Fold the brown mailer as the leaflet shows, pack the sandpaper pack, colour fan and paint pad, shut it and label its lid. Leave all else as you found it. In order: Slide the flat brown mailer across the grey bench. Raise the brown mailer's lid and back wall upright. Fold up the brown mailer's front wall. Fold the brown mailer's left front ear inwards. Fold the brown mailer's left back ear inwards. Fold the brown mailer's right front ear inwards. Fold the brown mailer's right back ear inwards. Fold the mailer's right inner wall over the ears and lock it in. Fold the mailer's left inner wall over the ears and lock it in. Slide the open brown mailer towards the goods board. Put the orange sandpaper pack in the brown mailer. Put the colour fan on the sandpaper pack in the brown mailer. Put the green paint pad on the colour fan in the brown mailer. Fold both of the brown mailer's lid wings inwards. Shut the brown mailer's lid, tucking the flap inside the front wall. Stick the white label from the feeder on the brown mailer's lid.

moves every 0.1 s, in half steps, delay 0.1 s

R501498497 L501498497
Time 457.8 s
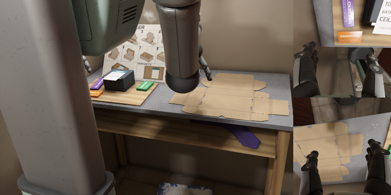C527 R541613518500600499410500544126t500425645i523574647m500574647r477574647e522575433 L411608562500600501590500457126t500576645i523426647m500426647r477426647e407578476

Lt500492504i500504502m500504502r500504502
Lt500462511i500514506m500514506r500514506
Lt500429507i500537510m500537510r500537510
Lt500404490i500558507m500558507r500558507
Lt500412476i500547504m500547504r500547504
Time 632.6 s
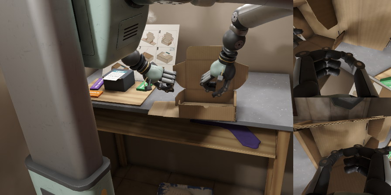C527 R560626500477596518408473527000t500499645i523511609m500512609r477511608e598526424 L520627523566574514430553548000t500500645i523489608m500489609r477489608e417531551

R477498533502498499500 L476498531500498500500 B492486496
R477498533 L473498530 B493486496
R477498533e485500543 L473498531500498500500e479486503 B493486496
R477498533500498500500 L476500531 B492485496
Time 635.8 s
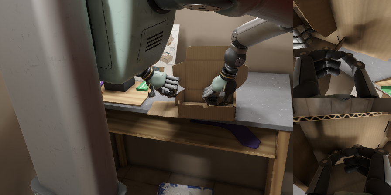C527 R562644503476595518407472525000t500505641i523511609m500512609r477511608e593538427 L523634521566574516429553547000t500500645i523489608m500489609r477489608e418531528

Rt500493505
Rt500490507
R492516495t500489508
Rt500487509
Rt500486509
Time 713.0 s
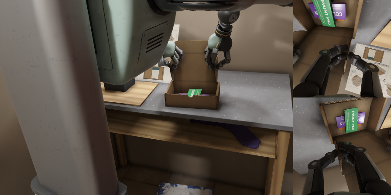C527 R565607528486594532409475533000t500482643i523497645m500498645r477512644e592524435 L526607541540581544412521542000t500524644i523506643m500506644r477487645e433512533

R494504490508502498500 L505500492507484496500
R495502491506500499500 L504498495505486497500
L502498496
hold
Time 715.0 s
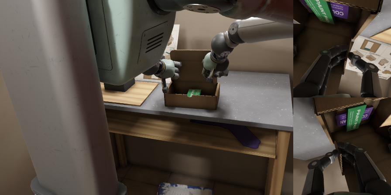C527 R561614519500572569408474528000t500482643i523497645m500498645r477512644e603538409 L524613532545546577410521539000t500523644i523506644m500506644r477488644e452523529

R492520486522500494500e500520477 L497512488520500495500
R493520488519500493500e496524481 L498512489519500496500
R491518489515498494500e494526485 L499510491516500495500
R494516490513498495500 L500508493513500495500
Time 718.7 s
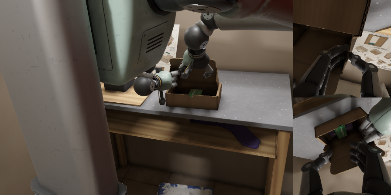C527 R542602504509578562417471548046t500465645i523527647m500528647r477528646e599537418 L523618529551527581414513550000t500522643i523508643m500506644r477491644e468528522

R489452509474524518500t500504500e479404566
R497462518477526521500t500504500e481414546
R501468525482528520500e481428535
R503474528484528519500e484438528
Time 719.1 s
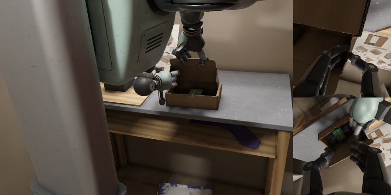C527 R539592505505589545431471566042t500469645i523528647m500528647r477528646e595517432 L523618529551527581414514550000t500522643i523508643m500505644r477491644e468528522

R503476528486528520500e483440522 Lm500506497
R505476527486528520500e484458516
R505478527486528520500e484486516
R503482528488528519500e484502516 Li500502499
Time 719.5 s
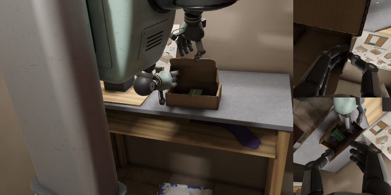C527 R540587512499594534451470582040t500470645i523528647m500528647r477528646e591505437 L523618529551527581414514550000t500522643i523508643m500505644r477491644e468528522

R504484530490530518500e481490518
R503494528490530518500e477484521 Lt500494498i500501499
R503498533490532515500e477488521 Lt500492498i500502499
R502504534492532514500 Lm500507496
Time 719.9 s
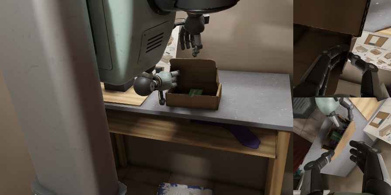C527 R541584518493596526476473593040t500470645i523528647m500528647r477528646e588503441 L523618529551527581414513550000t500522643i523507643m500505644r477491644e468528522

R502510534492534514500
R503512533491534512500 Lr500501500
R502512531493534511500e470512525
R501510532494532513500e471498522
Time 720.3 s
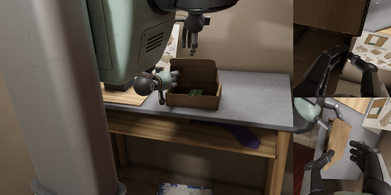C527 R541586526489597521503479598040t500470645i523528647m500528647r477528646e582505446 L523618529551527581414513550000t500522644i523507643m500505644r477491644e468528522

R502510531494530513500e467502522
R501506521495520508500e474508518
R500500507
R501498497502502499500
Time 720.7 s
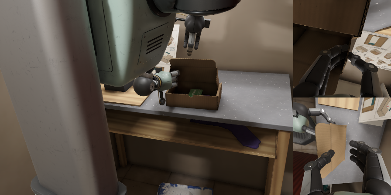C527 R542589533485597519525485596040t500470645i523528647m500528647r477528646e576505451 L523618529551527581414513550000t500522644i523507643m500505644r477492644e468528522

hold
hold
R497508483498502501500 Lt500492497
R495516468
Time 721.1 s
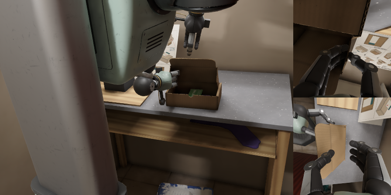C527 R542589533485597519525485595040t500470645i523528647m500528647r477528646e576505450 L523618529551527581414513550000t500522644i523507643m500505644r477492644e468528522

R496516465498502501500
R494512471497500502500
R496512477496500500500
R494512482496500500500
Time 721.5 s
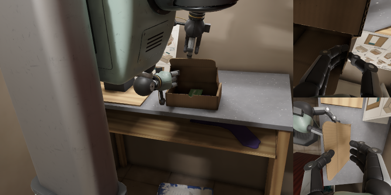C527 R541592527485597518527487595040t500471645i523528647m500528647r477528646e580508448 L523618529551527581414513550000t500521643i523507643m500505644r477492644e468528522

R494514482497500502500 Lt500497499i500499500m500505497r500498501
R495514484497500502500t500498501
R496516486496500500500t500497501 Lt500495498i500501499m500507496
R496518486496500500500t500496501 Lt500493498i500501500r500499500
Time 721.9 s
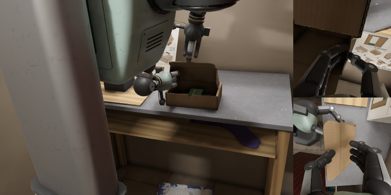C527 R540595524484598515527490596037t500473644i523528647m500528647r477528646e581510447 L523618529551527581414514550000t500522644i523506643m500505644r477491644e469528522

Rt500495501 Lt500492498m500509495r500501500
R499506494t500494501
R500504496t500494502 Li500502499
Rt500493502 Lm500510494
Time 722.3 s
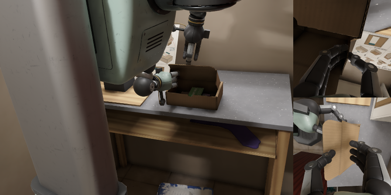C527 R539597522483598513527492596038t500473644i523528647m500528647r477528646e580511447 L523618529552527581414513550000t500521644i523506644m500504644r477491644e469528521

R500502496 Lt500491496i500503498m500511493r500503499
R498494497500502500500 Lt500489496i500504498m500512493
R499482498500506500500t500494501
R497476499502508499500 L500498500498500501500t500489496
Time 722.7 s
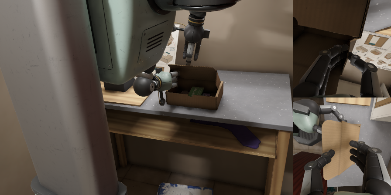C527 R539596522483598513528492596040t500471645i523528647m500528647r477528646e580511447 L523618529552527581414513550000t500520643i523506644m500504644r477492644e469528521

R496472498502506499500 L501498502494500501500m500512492
R493474492500504500500e501480502 L501500502494500501500r500501500
R488480488500504500500t500499500e500476500 L500500500497500502500t500494498i500500499m500510494r500498502
R485488486e500482500 L500500500497500502500t500495498r500497502
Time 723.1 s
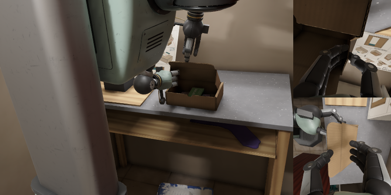C527 R538591522484598514532492594044t500467646i523528647m500528647r477528646e581507447 L523618530552530580414514550000t500520643i523507643m500505644r477493643e469526522

R484492484t500502500e502488499 L501500502i500499500r500499501
R485500483t500504499e502496499 L501500502497500502500t500494498i500501500
R489504486 L501500502497500502500t500492497r500501499
R492504491 Lt500490497i500503499m500511493r500502499
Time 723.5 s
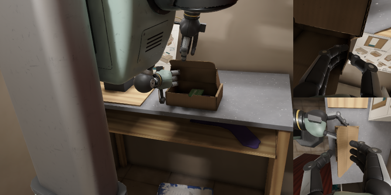C527 R535589519485598514533492594043t500467646i523528647m500528647r477528646e581504446 L523618530551532580414514550000t500521643i523506643m500505644r477492645e468525522

Lt500488496i500503498m500512492r500503499
L500502500i500503498
Lt500489496
Lt500486495i500504498m500514491r500502499
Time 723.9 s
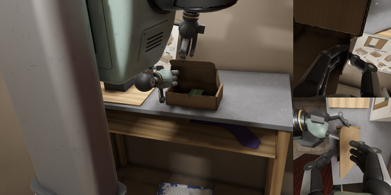C527 R534590518484598514533492594041t500470645i523528647m500528647r477528646e582505446 L523618531551533579414514549000t500520643i523507643m500505644r477494644e468524522

R501494502500502500500 Lt500484493i500506497m500516490r500503498
R505488509 Lt500483493r500503498
R507488512500502500500
R507492512
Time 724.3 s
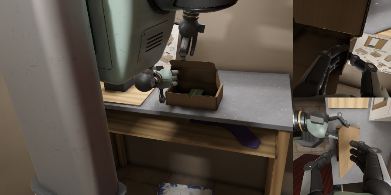C527 R535589519485598514534492594041t500470645i523528647m500528647r477528646e581504447 L523618531551533579414514549000t500519643i523507643m500504644r477497642e468524522

R507498512 Lm500517489
R506504510
R502508508
R501508506
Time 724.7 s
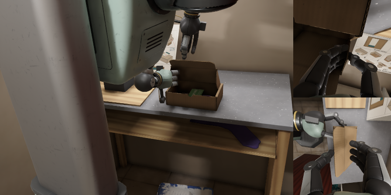C527 R536589523485598514535492593041t500470645i523528647m500528647r477528646e579504448 L523618531551533579414514549000t500519643i523507643m500504644r477497642e468524522

R502508499
R499510494
R497512490
R495514487
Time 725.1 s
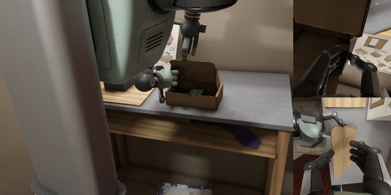C527 R536591523485598514534492594041t500470645i523528647m500528647r477528646e579505448 L523619531551533579414514549000t500519643i523507643m500504644r477497642e468524522

R495516487503500501500
R495518487504500500500 Lt500486495i500505497m500516490r500499501
R497518488507500496500t500500501 Lt500484493i500506496m500517489r500501500
R497518488509500495500
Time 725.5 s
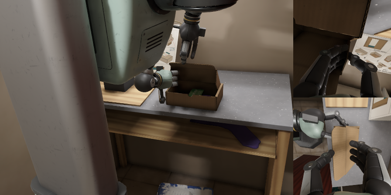C527 R535594521484598515534491593040t500470644i523528647m500528647r477528646e581508447 L523619531551533579414514549000t500519643i523507643m500504644r477497642e469524522

R497518490510500497500
R498520492510500497500
R500518493507500496500
R500514496507500496500
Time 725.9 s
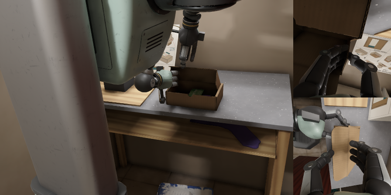C527 R534597519487597521534485593041t500469645i523528647m500528647r477528646e583510445 L523619531551533579414514549000t500519643i523507643m500504644r477498642e469524522

hold
R498500497
hold
hold
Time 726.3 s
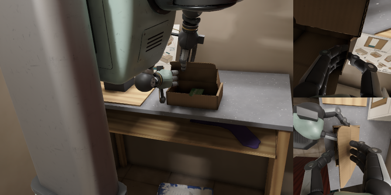C527 R534599519489596524534481592040t500470645i523528647m500528647r477528646e584511444 L523619531551533579414514549000t500519643i523507643m500504644r477498642e469524522

L496498498t500488495i500505497m500514491
L493498500t500496499i500502499m500505497
L491498501t500501500i500499500m500499500
L493498500r500499500
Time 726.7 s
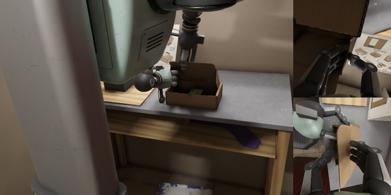C527 R534599519489596524534481592040t500470645i523528647m500528647r477528646e584511444 L523619531551533579414514549000t500520643i523506644m500503644r477498642e468524522

L493498500t500501500i500499500r500498500
L493498500t500501500m500500499r500498500
L493498500t500503500i500497499m500498499r500496500
L493498497497498499500t500508500i500489500m500490500r500489502
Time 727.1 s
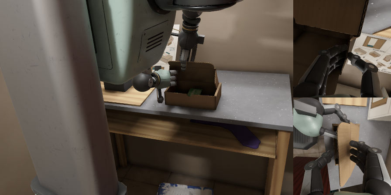C527 R534599519489596524534481592040t500470645i523528647m500528647r477528646e584511444 L521619531551533579414514549002t500521643i523504644m500501644r477496642e468523523

L486498485484496500500t500512501i500480502m500479501r500483504
L480498475472494503500t500515502i500475503m500474502r500480504
L479494468464492503500t500515502i500475503m500474502r500481503
L478496467464492503500t500515501i500479501m500480501r500483501
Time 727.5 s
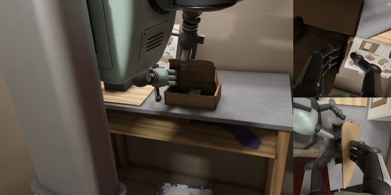C527 R534599519489596524534481592040t500470645i523528647m500528647r477528646e584511444 L518619528548545575412520544034t500533644i523484646m500481646r477479645e463522525

L477496469464492503500t500514501i500481501m500484501r500485501
Rr500499500 L478496471463492501500t500514500i500484500m500487500r500486500
L476494475463490501500t500514500i500485500m500487500r500487500e425504515
L474494480465490500500t500513500i500487500m500488500r500488500e435498508
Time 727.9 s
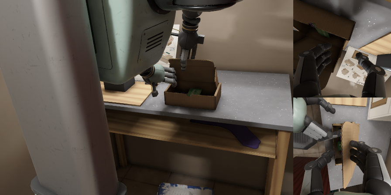C527 R534599519489596524534481592040t500470645i523528647m500528647r477529646e584511444 L513618522543565563410529531069t500549645i523462647m500461647r477461647e445521530

L469496488466488497500t500513500i500487500m500488500r500488500e433486510
Rr500498501e498496501 L467494496465486495500t500513500i500488500m500488500r500488500
L464494503466486494500t500512500i500488500m500488500r500488500
L462494511467484492500t500513499i500488500m500488500r500488500
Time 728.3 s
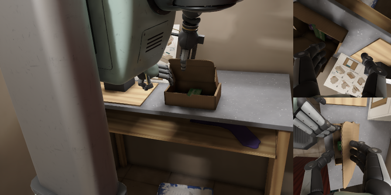C527 R534599519489597524534481592040t500470645i523528647m500528647r477528647e584511444 L506617520539579548408537514098t500563646i523447647m500447647r477447647e430519532

L462496514467484492500t500510499i500488500m500488500r500488500
L465496519469484491500t500512497i500488500m500489500r500489500
Rr500499499 L473500521469484491500t500510496i500489499m500492500
L479504524469484491500t500513493i500489498m500489498r500489498
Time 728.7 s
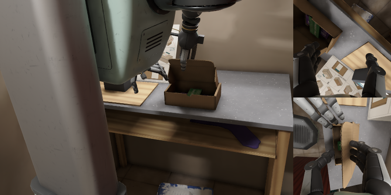C527 R534599519489597524534481592040t500470645i523528647m500528647r477528647e584510444 L498617523539586533410543493126t500576644i523432647m500432647r477432647e412515530

L489508525469484491500t500514491i500489496m500488496r500488496
L495512526468484489500t500515490i500489494m500487494r500487494
L500514528469484488500t500515489i500488493m500488493r500487493
L504516530469484488500t500514489i500488492m500488492r500488492
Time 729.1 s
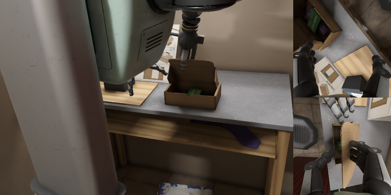C527 R534599519489597524534481592040t500470645i523528647m500528647r477528647e584510444 L496619529543589516416546472126t500590636i523419643m500419643r477419643e402514527

L508518528469484488500t500510491i500490493m500491493r500491493
Rr500498500 L509516527469484488500t500505495i500494495m500494495r500494495
L510516524469484488500t500501499
L512514523469484488500t500499501e514514503
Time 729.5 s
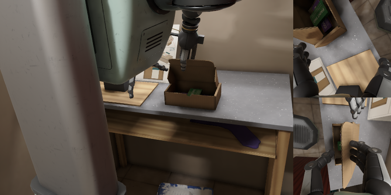C527 R534599519489597524534481592040t500470645i523528647m500528647r477528647e584510444 L498624536549587501425543451126t500601627i523409635m500409635r477409635e400517527

L510514517469484488500t500498502e516514504
L513510513471486487500t500497502
L515508510471486487500t500497503
L516508507469484488500t500497503
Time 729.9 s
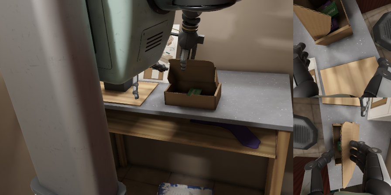C527 R534599519489596524534481592040t500470645i523528647m500528647r477528647e584510444 L501627540558581487435536433126t500599628i523408635m500409635r477408635e402520527

L518506503468484486500t500497503
L519504500470486485500t500496503
L518504499471486487500
L518504499469486488500
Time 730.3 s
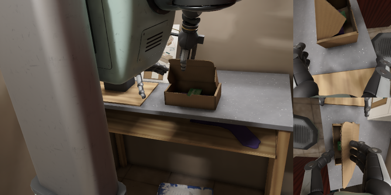C527 R534599519489596524534481592040t500470645i523528647m500528647r477528647e584510444 L505628541567570476446524419126t500595632i523408634m500409635r477408635e404526526

L520506498468486486500
L518506499471486487500
L519504496471484487500
L517502497472486489500
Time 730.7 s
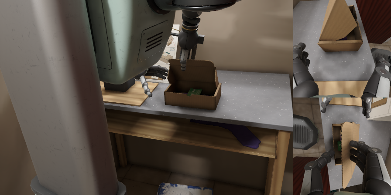C527 R534599519489596524534481592040t500470645i523528647m500528647r477528647e584510444 L510629541576557469457508410126t500594632i523408634m500409635r477408635e407534525

L510502497481492492500
Rr500499499
L502498499
hold
